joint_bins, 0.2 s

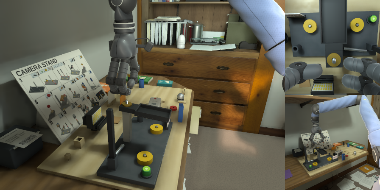R joints -10 138 11 108 -70 43 89, 611 -543 218, -2 0 -100, 81 58 -2, 32, tips 0 -28 159, 15 27 160, -15 27 160. Torso joints 412. Base. Camera 913 -4 461, -51 -77 -39, -83 56 0

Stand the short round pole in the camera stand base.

132 134 124 127 131 134 83 54 128 128 128 128 128 128 128 128 128 128 128 128 128
